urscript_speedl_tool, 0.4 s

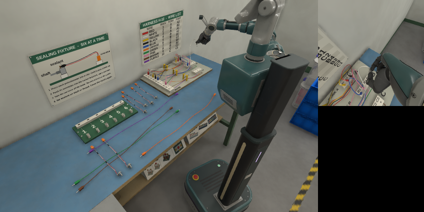R 284 622 1457, -58 81 4, 46 29 84, 0, tips 18 36 106, 18 57 108, 6 45 63, -10 43 56, -22 42 50. Base. Camera 1608, -1 65 76, 100 1 0

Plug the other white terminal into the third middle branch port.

speedl(in_tool([-0.052, 0.018, 0.120, -0.02, 0.33, -0.87]), a=5)
rq_move(255)
set_thumb([0.000, 0.000, 0.000])
set_index([0.000, 0.000, 0.000])
set_middle([0.000, 0.000, 0.000])
set_ring([0.000, 0.000, 0.000])
set_little([0.000, 0.000, 0.000])
set_base([0.000, 0.000, 0.000])
